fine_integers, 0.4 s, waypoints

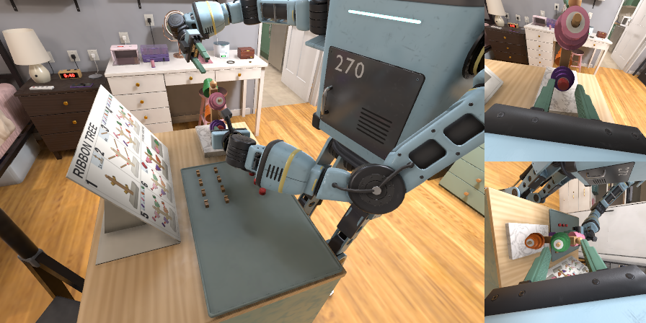R 325 -510 265, -17 87 -46, -12 45 89, 54. L 365 -251 126, -19 -95 -25, -98 21 -6, 37. Base. Camera 637 368 530, -39 -68 -62, -88 47 4
32519,-51026,26539,2888,-26038,-15834,5428,36496,-25121,12607,11937,-15410,9874,3695,0,0,0

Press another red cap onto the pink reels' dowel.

32513,-50978,26504,2882,-26036,-15826,5428,34643,-19234,11173,14430,-19252,6811,3695,1,10,0
